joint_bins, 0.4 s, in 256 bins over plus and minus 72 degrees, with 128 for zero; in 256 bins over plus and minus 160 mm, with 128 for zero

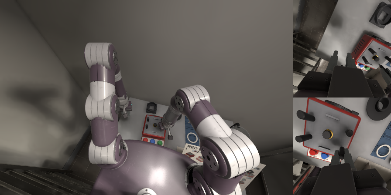R joints -33 25 53 95 72 0 -75, 328 -15 172, 9 6 -99, 58 -81 1, 17. L joints 15 42 -4 139 5 4 0, 333 264 251, 0 -1 -100, 35 -94 1, 28. Torso joints 895. Base. Camera 13 22 961, 57 16 -81, 28 -96 0

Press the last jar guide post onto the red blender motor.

128 128 134 122 128 128 128 0 128 128 128 128 128 128 128 75 128 128 128 128
